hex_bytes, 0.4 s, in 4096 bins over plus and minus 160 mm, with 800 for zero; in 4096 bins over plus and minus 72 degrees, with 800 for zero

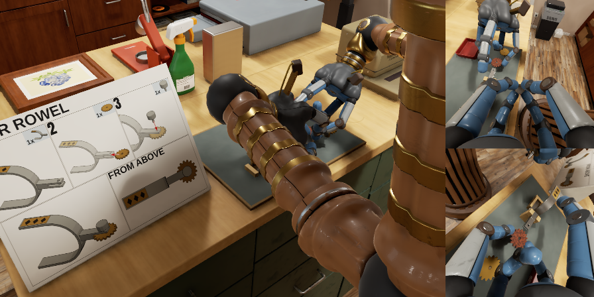R 219 611 857, -55 70 -45, -63 1 78, 37, tips 0 -29 180, 109 0 179, 0 28 179, 26 0 113. L 181 530 705, 59 64 49, 78 -62 -11, 15, tips 0 18 179, 17 0 179, 0 -17 178, -18 0 179. Camera 1572, 0 62 78, 100 0 0

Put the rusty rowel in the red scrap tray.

7C69B86906D2779984E2F800800800800800800800800800800800800800800800800800800FFA80080080080C8068168107EF817800800800
